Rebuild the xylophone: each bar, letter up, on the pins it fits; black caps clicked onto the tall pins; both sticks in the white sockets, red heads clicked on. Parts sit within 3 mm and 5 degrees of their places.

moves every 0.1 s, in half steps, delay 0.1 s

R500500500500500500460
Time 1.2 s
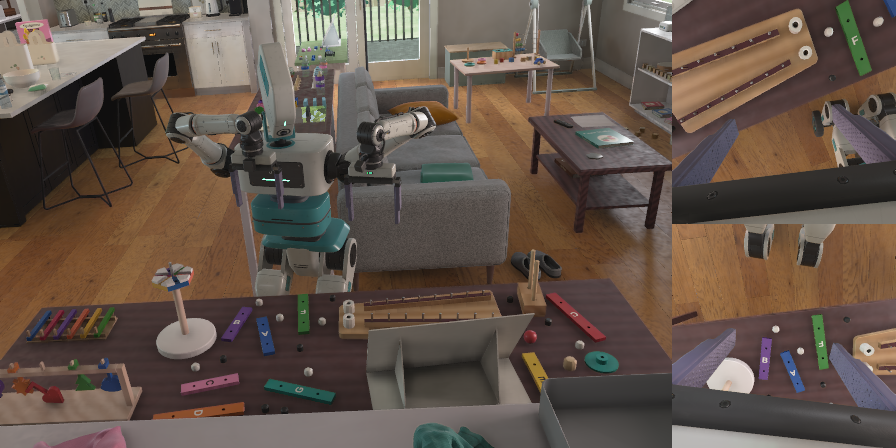C526 R426690674500600500596500472128e365635715 L514696648500600500404500527128e555642709

R498508495500500500460
R493520487500500500460
R485538474500500500460
R477556458500500500460
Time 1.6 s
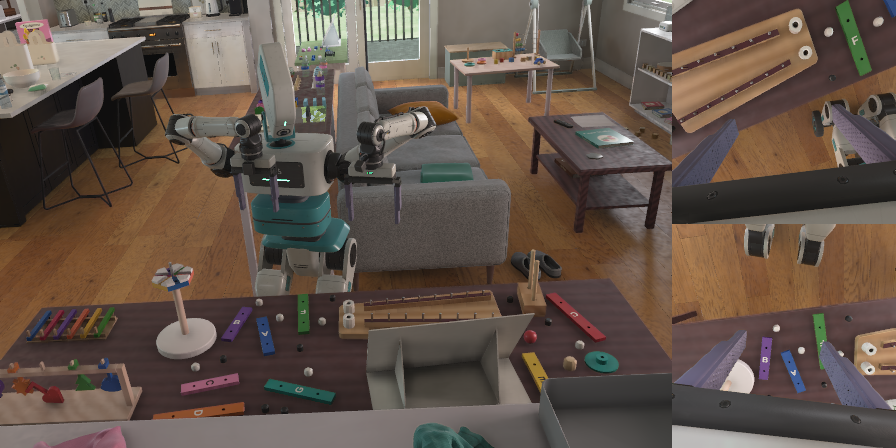C526 R425693672500600500596500472090e364636714 L514696648500600500404500527128e555642709

R473570449500498500468
R471576444
R469578443e493538476
R469578443
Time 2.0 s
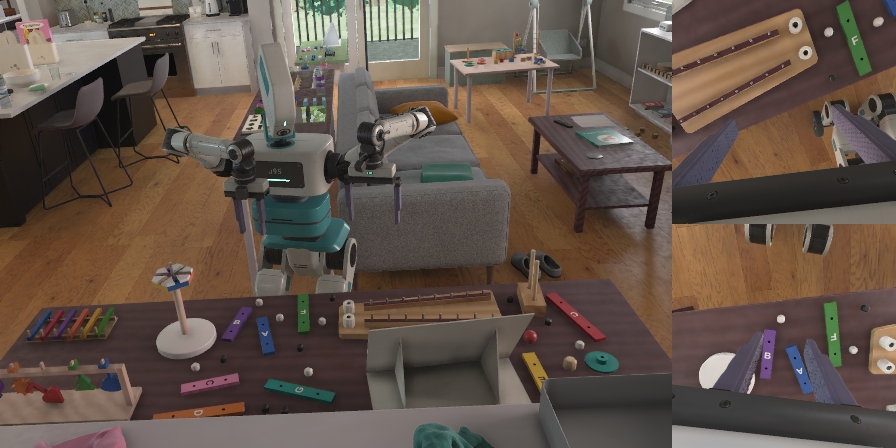C526 R419709661500600500596500473056e361644709 L514696648500600500404500527128e555642709

R469578443
R469580443
R471580444500498500500
R471578444
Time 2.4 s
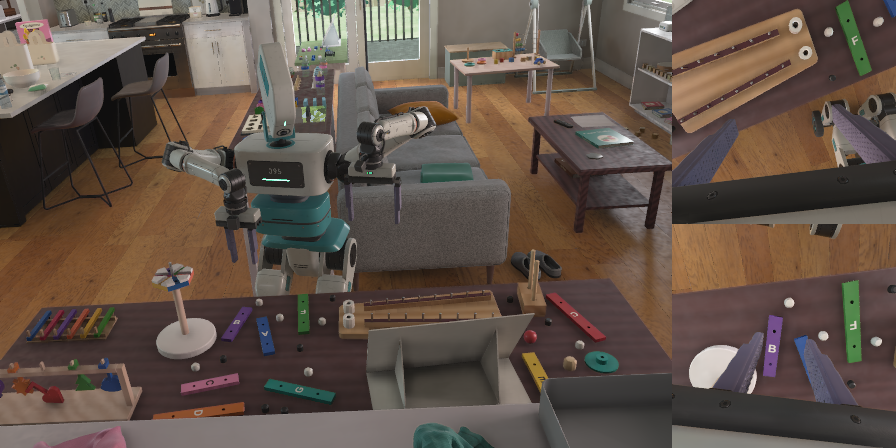C526 R412727648500600501596500473056e361655703 L514696648500600500404500527128e555642709

R470580445
R471582448497500501500
R477582454
R481582460497498501500e520548484
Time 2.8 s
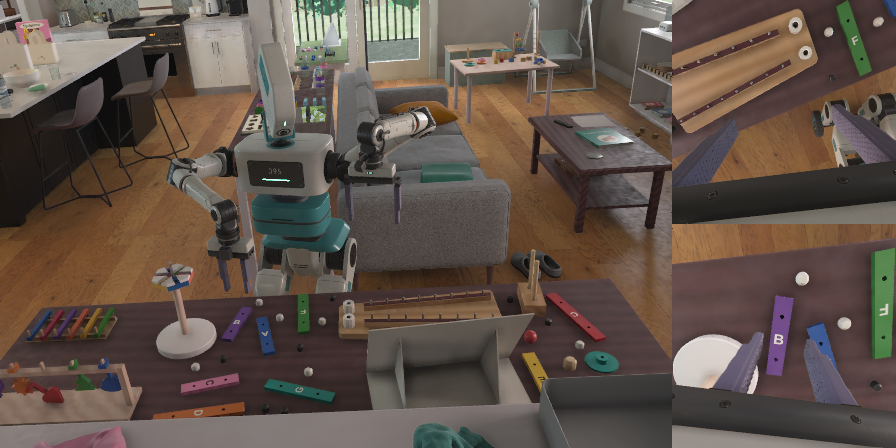C526 R406745636500600501597500474056e363667698 L514696648500600500404500527128e555642709

R487568473
R491546486
R496526495
R499510497
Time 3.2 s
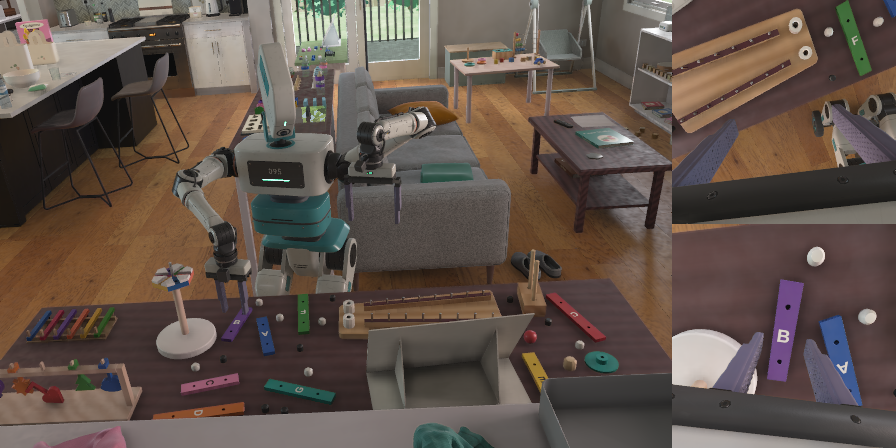C526 R403758631500600500597500475056e367676695 L514696648500600500404500527128e555642709

hold
hold
R500500500
R500510500
R500522500
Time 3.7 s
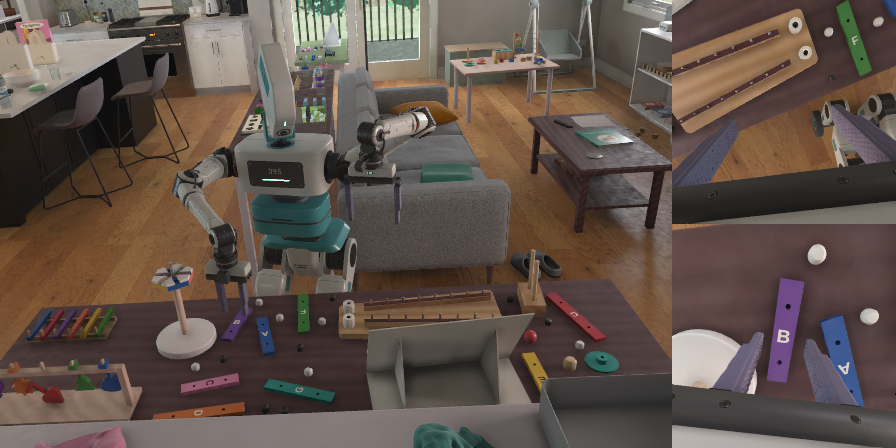C526 R403759631500600500597500475056e367677695 L514696648500600500404500527128e555642709

R500536500
R499542502
R500536500
R500524500
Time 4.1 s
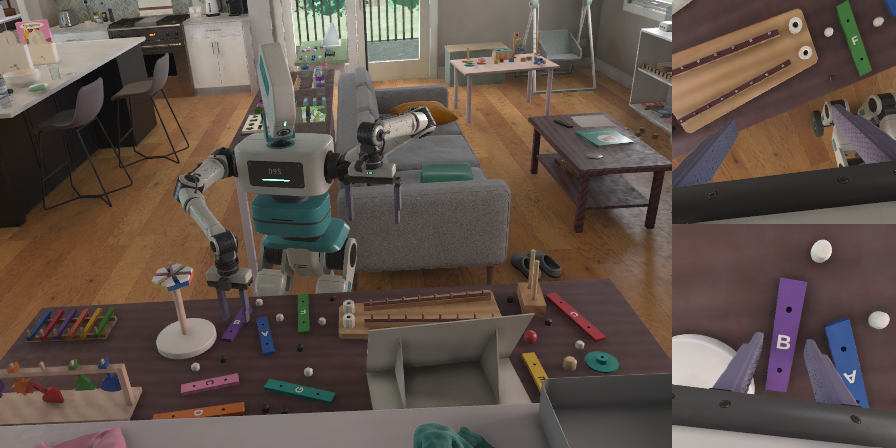C526 R403766631500600500597500475056e367681694 L514696648500600500404500527128e555642709

R500512500
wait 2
R500500500500500500460
R500500500500500500460
R500500500500500500460
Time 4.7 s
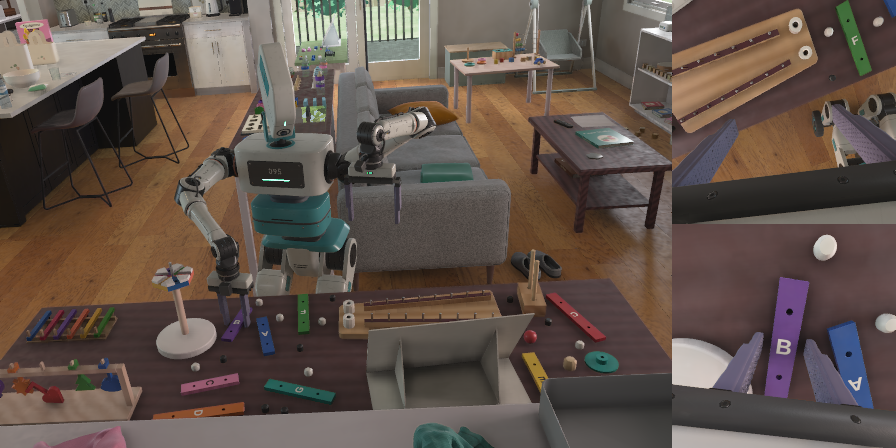C526 R403769631500600500597500475056e367683694 L514696648500600500404500527128e555642709

hold
R500500500500500500463
hold
R500496500
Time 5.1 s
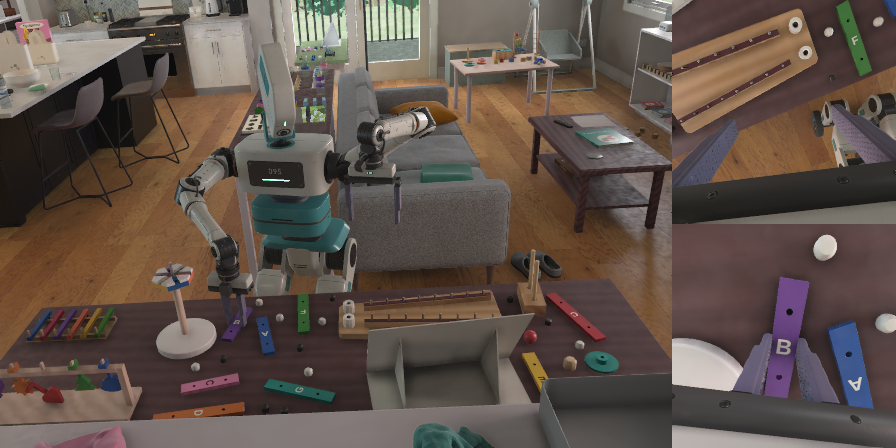C526 R403769631500600500597500475032e367683694 L514696648500600500404500527128e555642709

R500484500
R499464502
R493440512
R485424528
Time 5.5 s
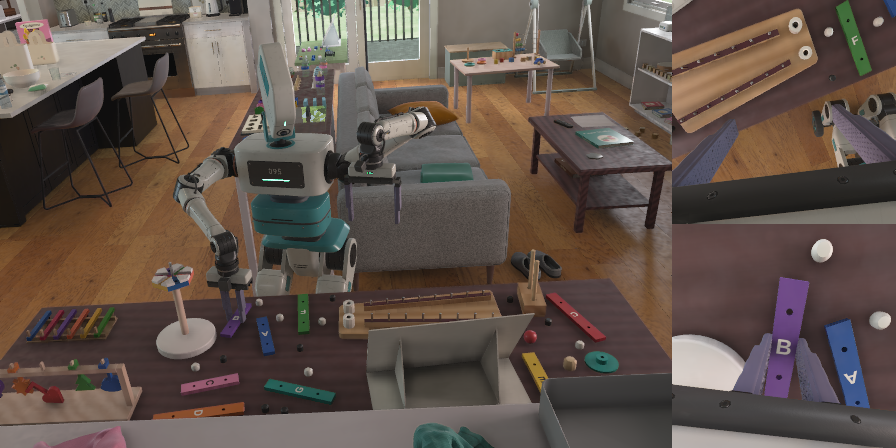C526 R403764631500600500597500475032e367681694 L514696648500600500404500527128e555642709

R474426552
R464440571503502499500e426438540
R462460575503512499500
R464476567503522499500
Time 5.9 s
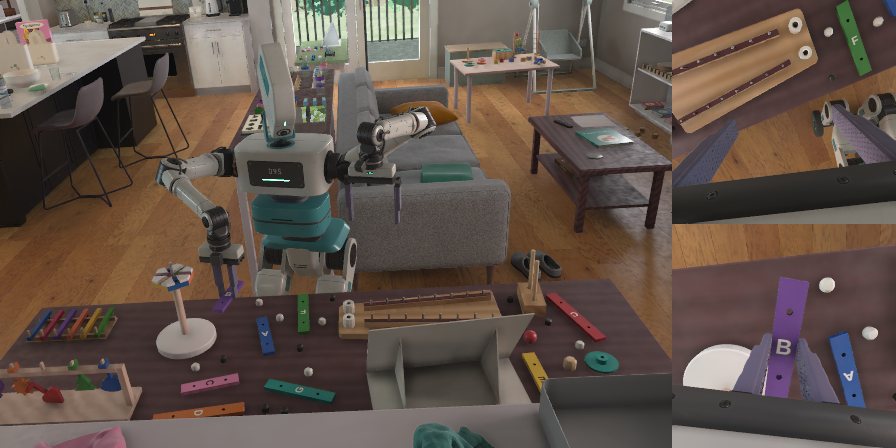C526 R397749643500600499596500473032e353668701 L514696648500600500404500527128e555642709

R474488549503540499500
R481494535503556499500
R486498531502562501500
R485498528502562501500e485478519
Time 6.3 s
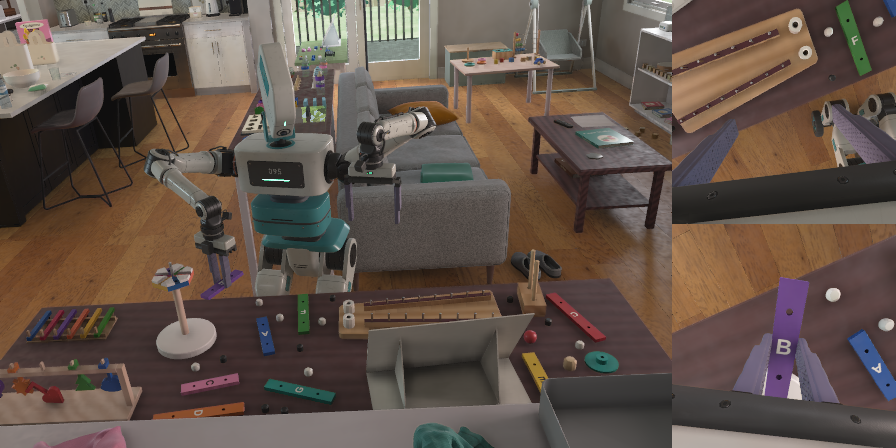C526 R391746654500600500582500442032e343662708 L514696648500600500404500527128e555642709

R486496526500562500500e487476520
R486496526500564500500e484480521
R485496528501564498500e484482521
R485496528501562498500e486480522
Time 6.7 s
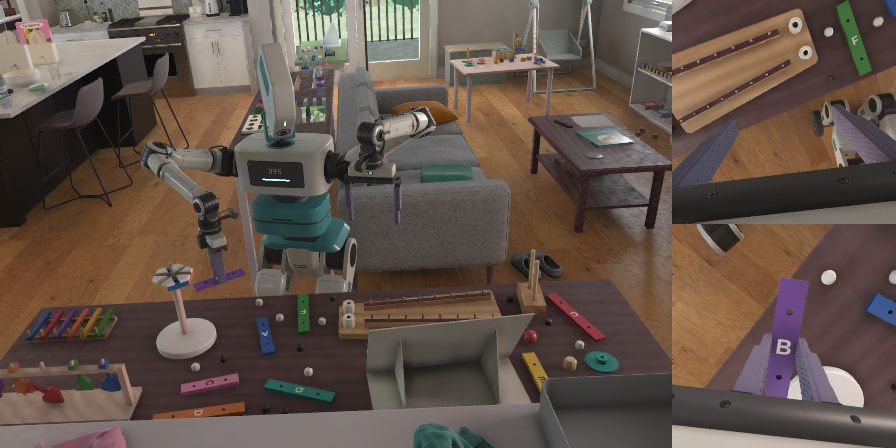C526 R388746660500600500545500411032e340657713 L514696648500600500404500527128e555642709

R485496528502562501500
R487496529502562501500
R485496528500562500500
R485496528500562500500
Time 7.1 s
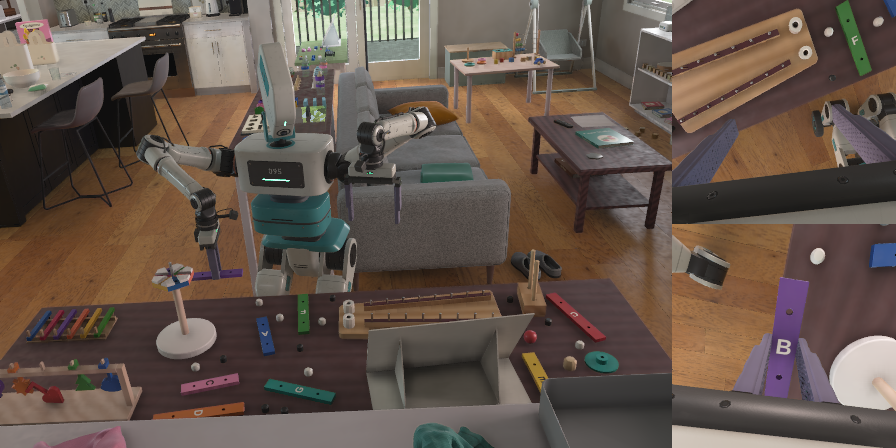C526 R385745666500600500499500400032e337653717 L514696648500600500404500527128e555642709

R485498528502564501500e492478523
R486496526502564501500
R488496527500562500500e481496524
R485496528500562500500e475502525
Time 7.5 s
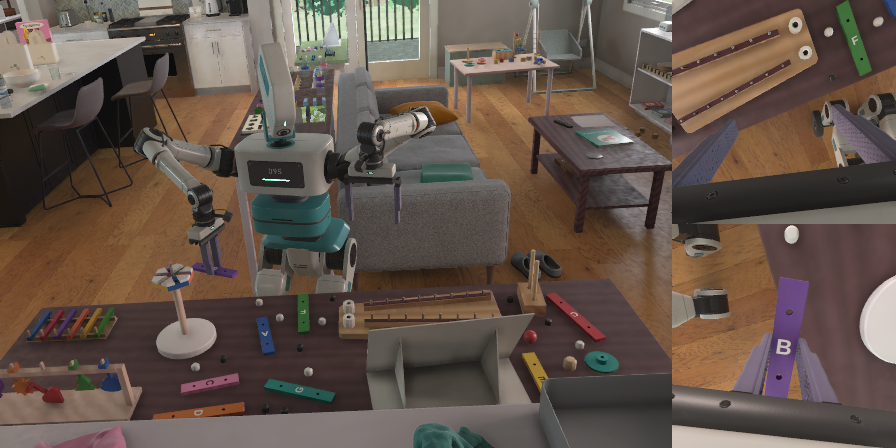C526 R381744672500600500452500412032e335648723 L514696648500600500404500527128e555642709

R485496528500562500500e476504523
R485496528500562500500e476504523
R485498528502562501500e482498525
R485496528502564501500e482500525
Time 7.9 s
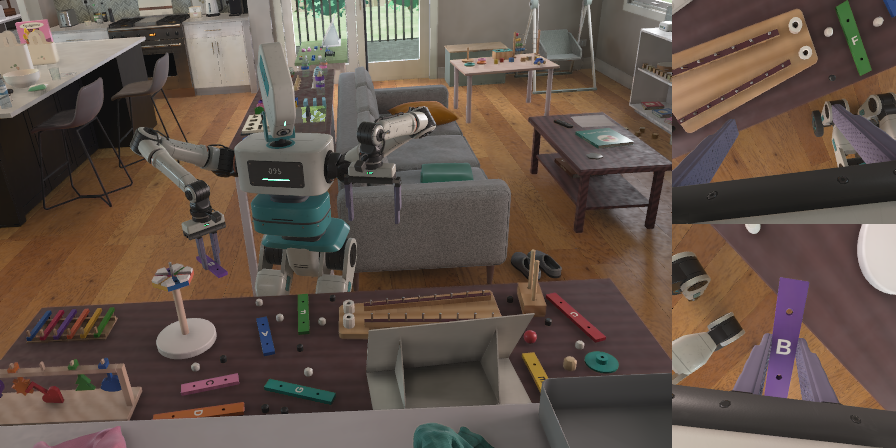C526 R378743679500600500417500445032e329649728 L514696648500600500404500527128e555642709

R487496529500564500500e477508526
R485496528500562500500e476506528
R485496528502562501500e475512525
R486496526502562501500
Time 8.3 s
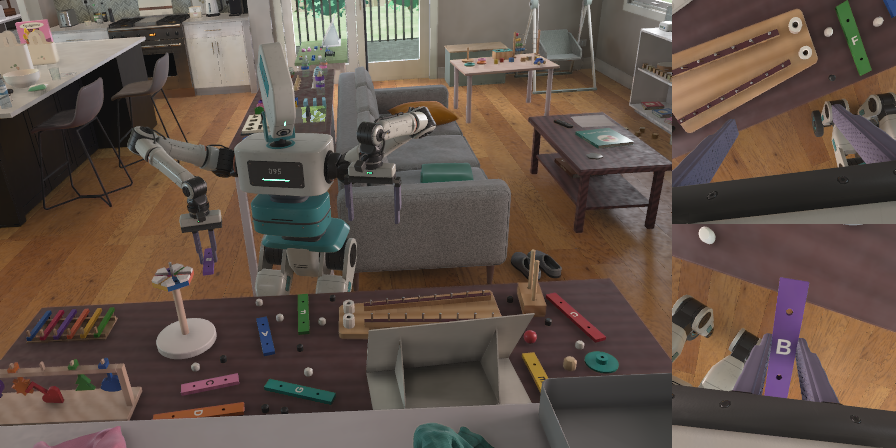C526 R375742685500600500400500490032e324650734 L514696648500600500404500527128e555642709

R485498528502562501500e479510527
R485496528500564500500e476518528
R485496528500564500500e482508529
R485496528502562501500e487500529
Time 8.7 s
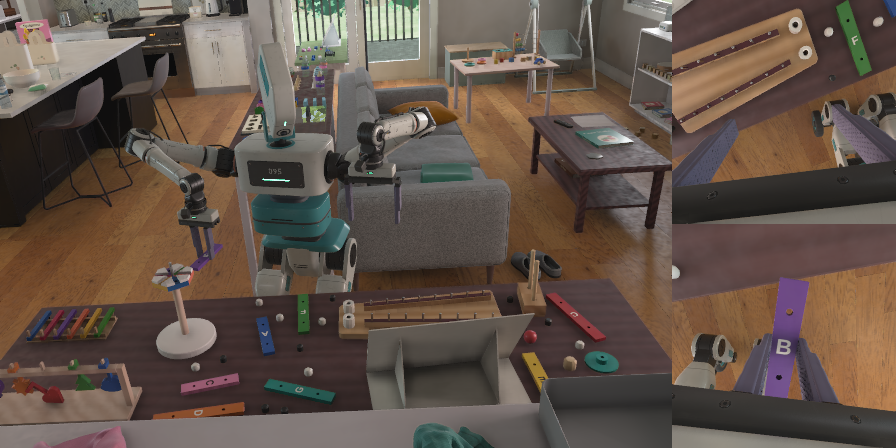C526 R371742691500600500407500538032e319653740 L514696648500600500404500527128e555642709

R488496527502560501500e481514526
R488498523500554500500e482516525
R491498518500542500500
R493498512502528501500
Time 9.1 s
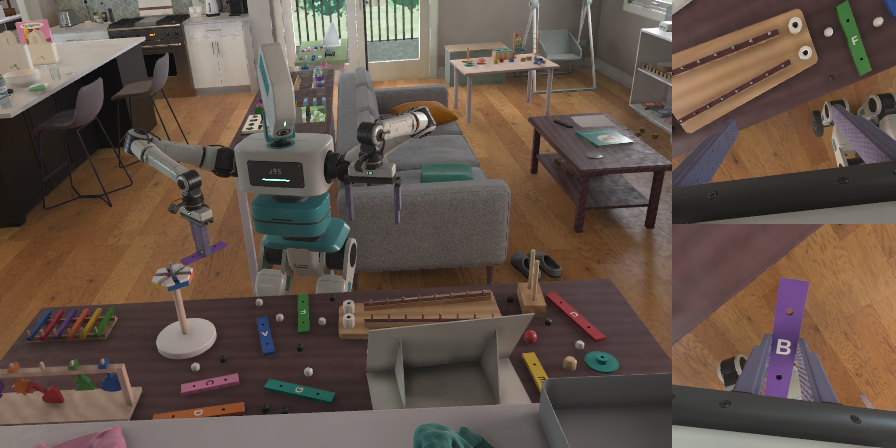C526 R368741697501600500432500573032e315655746 L513696648500600500404500527128e555642709

R497498505502512501500
R499500502
R500500500500500500500
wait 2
B500500504
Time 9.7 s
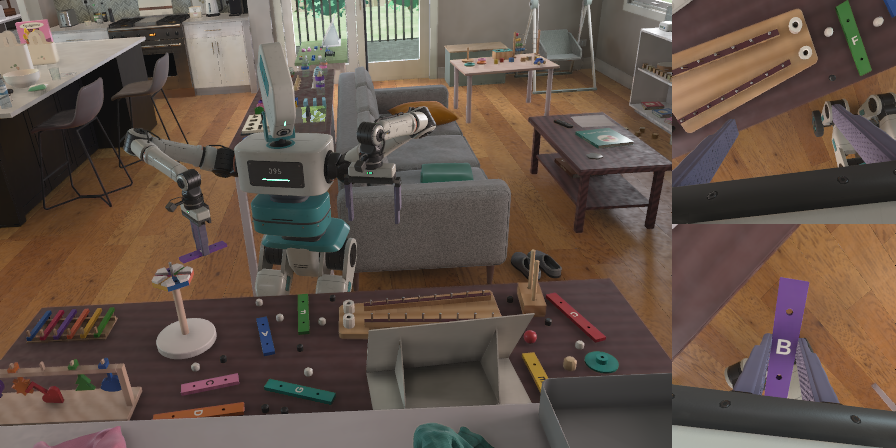C526 R368741698500600501439500579032e315655748 L514696648500600500404500527128e555642709

B500500511
B500500519
B500500526
L502500501 B500500533
